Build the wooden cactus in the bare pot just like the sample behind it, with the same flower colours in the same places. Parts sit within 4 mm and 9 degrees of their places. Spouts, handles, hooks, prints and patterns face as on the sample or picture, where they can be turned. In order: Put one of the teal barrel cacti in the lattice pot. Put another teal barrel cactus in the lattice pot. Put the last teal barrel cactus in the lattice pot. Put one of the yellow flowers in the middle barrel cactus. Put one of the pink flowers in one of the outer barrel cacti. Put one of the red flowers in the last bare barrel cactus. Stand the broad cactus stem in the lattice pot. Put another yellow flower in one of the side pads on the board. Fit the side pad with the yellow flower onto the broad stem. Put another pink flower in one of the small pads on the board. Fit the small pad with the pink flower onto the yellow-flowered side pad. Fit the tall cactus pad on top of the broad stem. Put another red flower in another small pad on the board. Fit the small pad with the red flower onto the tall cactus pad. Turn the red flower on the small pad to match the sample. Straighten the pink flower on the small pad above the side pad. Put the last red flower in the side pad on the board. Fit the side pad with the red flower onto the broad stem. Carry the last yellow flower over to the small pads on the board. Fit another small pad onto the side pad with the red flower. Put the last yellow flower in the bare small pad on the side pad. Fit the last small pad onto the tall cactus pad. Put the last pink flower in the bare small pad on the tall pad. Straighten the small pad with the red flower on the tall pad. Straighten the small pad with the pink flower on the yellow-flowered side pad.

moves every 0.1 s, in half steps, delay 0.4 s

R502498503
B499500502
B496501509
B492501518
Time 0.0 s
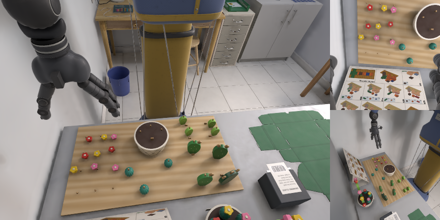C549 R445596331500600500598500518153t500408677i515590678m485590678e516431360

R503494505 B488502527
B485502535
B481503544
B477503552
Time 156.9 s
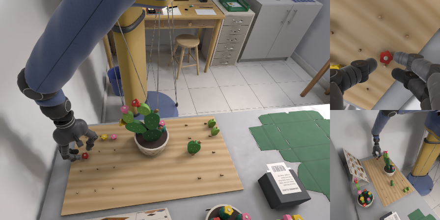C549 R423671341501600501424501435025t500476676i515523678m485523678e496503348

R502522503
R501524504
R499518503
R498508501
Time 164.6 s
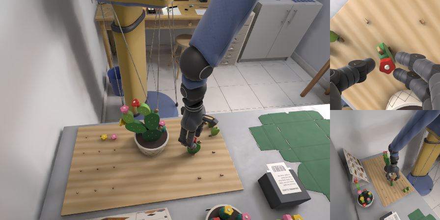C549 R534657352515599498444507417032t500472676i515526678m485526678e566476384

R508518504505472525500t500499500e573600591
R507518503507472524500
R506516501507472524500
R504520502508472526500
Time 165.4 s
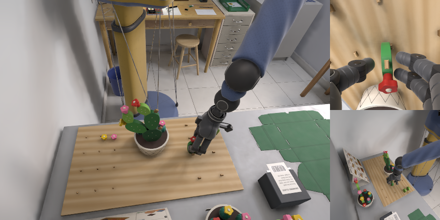C549 R537666351477597501483498401033t500471677i515527678m485527678e599507419

hold
hold
R497494499
R496492498
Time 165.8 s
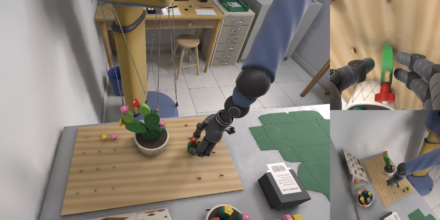C549 R537668351466594502496500400033t500471677i515527678m485527678e602514425

hold
R498496501
hold
hold
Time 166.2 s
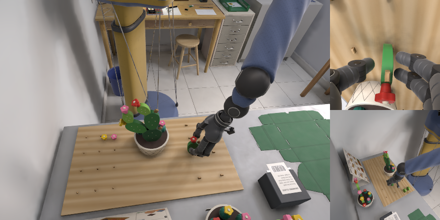C549 R537668350467594502495501400033t500471677i515527678m485527678e602514424

Rt500504500i500496500m500497500
Rt500505500i500495500m500496500
Rt500505500
Rt500505500i500495500m500496500
Rt500505500i500495500m500496500
Rt500505500i500495500m500496500
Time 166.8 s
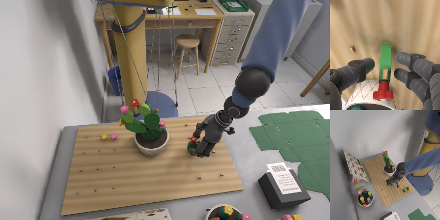C549 R537668350467594502495501400033t500471677i515527678m485526678e602513424

Rt500505500i500495500m500496500
Rt500505500i500495500m500496500
Rt500499500i500499500m500496500
Rt500504498i500497498m500498499
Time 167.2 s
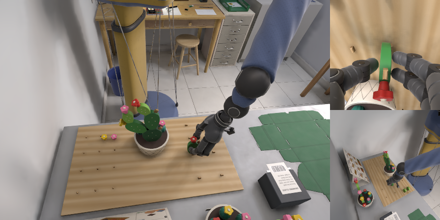C549 R537668350467594502495501400020t500479676i515520678m485521678e602513424

Rt500513495i500491496m500492497
Rt500521491i500485494m500488495
Rt500521490i500484493m500486494
Ri500483494m500485494
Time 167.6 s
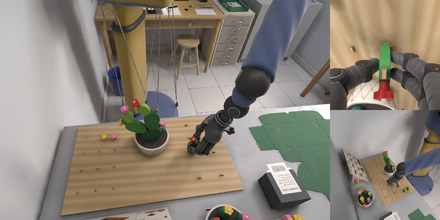C549 R537668350467594502495501400013t500482677i515517679m485518678e602513424

Rt500519491
hold
Ri500483493
R499494503498502501500
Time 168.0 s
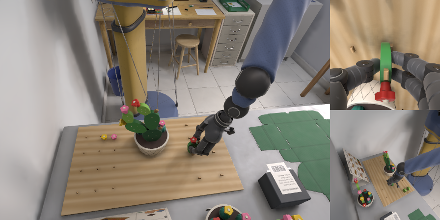C549 R537668350467594502495501400011t500484676i515516678m485517678e602513424

R499480503498506501500
R497464502496512501500e497474492
R495460503488528501500e495458486
R493466505482544503500
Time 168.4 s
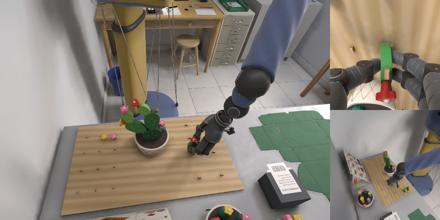C549 R537668350467594502495501400010t500484676i515516678m485517677e602513424

R492470506481550504500e495476493
R489470505480552502500e502496506
R487472506480552502500e503494505
R487472506480550502500e494480492
